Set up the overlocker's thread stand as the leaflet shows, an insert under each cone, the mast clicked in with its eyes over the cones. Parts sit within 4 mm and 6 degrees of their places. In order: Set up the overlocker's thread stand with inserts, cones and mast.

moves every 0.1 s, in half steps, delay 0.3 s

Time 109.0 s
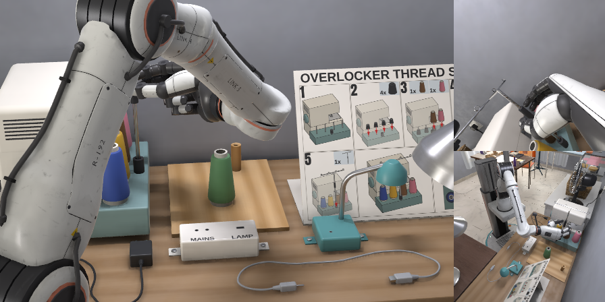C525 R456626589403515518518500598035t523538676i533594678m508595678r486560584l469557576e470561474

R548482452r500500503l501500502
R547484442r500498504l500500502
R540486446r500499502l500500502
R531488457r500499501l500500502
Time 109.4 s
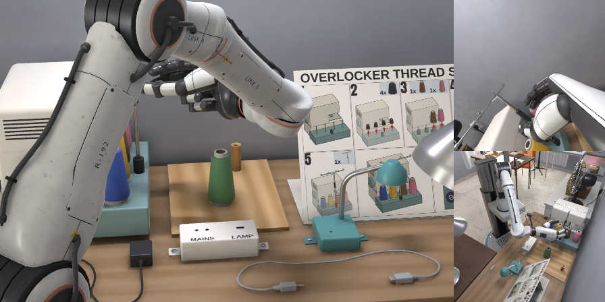C525 R466623585403515518518500598041t522535676i533597678m508598678r486559591l470556581e473561471

R516494476l501500502
Rl501499501
Rl501499501
hold
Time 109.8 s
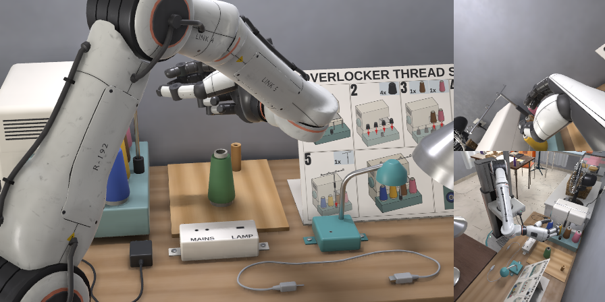C525 R474620575403515519519500598041t522535676i533597678m508598678r486557594l469556583e475558465

hold
hold
hold
hold
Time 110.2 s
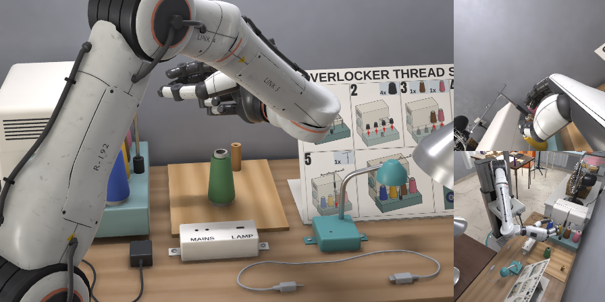C525 R474621574403515518518500598041t522535676i533597678m508598678r486557594l470555585e475558465

hold
hold
hold
hold
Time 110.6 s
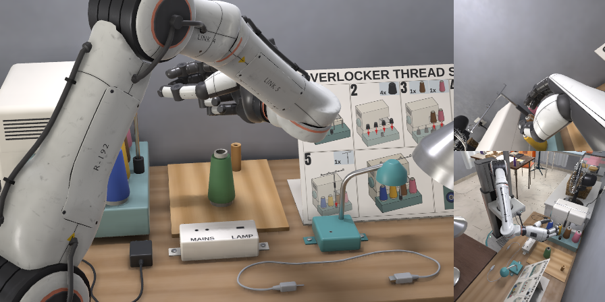C525 R474621574403515518518500598041t522535676i533597678m508598678r486557594l470555585e475559465

hold
